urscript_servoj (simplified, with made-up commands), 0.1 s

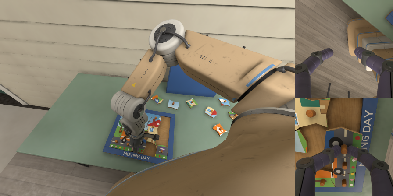R joints 93 -1 -122 114 -60 -11 66, 251 -93 62, -1 0 -100, -71 70 0, 8, tips 0 -12 146, 0 12 147. L joints 143 41 -122 124 -73 34 -105, 319 290 326, 0 -1 -100, -4 -100 1, 35, tips 0 26 146, 0 -26 146. Torso joints 505. Base. Head -31 52. Camera 85 -38 628, 53 -32 -78, -52 -85 0
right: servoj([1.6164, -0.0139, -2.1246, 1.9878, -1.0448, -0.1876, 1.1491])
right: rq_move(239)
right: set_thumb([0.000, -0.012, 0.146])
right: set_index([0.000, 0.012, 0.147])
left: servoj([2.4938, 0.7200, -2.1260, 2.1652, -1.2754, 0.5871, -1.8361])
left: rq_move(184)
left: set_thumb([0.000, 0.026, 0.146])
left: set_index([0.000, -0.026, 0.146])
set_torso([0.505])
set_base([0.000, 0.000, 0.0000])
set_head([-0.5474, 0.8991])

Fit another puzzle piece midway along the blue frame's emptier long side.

right: servoj([1.6035, -0.0198, -2.1355, 1.9828, -1.0401, -0.2114, 1.1404])
right: rq_move(255)
right: set_thumb([0.000, -0.007, 0.144])
right: set_index([0.000, 0.006, 0.144])
left: rq_move(183)
left: set_thumb([0.000, 0.027, 0.146])
set_base([0.000, 0.000, 0.0007])
